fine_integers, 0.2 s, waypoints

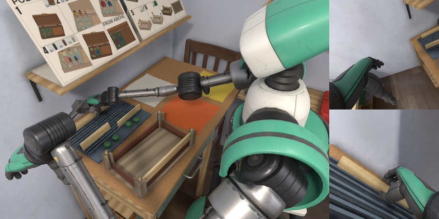R 758 -157 839, 24 -7 -97, 94 -25 25, 31, tips 12 30 124, 21 77 126, 4 76 125, -13 77 121, -27 79 110. L 522 322 1111, 0 0 -100, -100 0 0, 96, tips 15 12 123, 21 -106 124, 4 -106 125, -13 -107 122, -28 -104 102. Base. Camera 146 525 1585, 25 -72 -65, -94 -33 0
75816,-15683,83933,23274,17863,2223,3118,1171,3042,12434,2077,7682,12571,385,7638,12517,-1286,7714,12138,-2741,7854,10957,52179,32167,111093,-22179,22214,-13,9600,1502,1198,12309,2112,-10567,12423,401,-10620,12530,-1257,-10690,12154,-2817,-10437,10222,0,0,0

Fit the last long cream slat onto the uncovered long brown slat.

75819,-15676,83954,23272,17864,2224,1729,1271,3942,12434,2227,7032,12671,385,7038,12717,-1284,7688,12141,-2738,7871,10955,52176,32158,111097,-22178,22213,-12,9600,1502,1198,12309,2112,-10567,12423,401,-10620,12530,-1257,-10690,12154,-2817,-10437,10222,19,-11,4
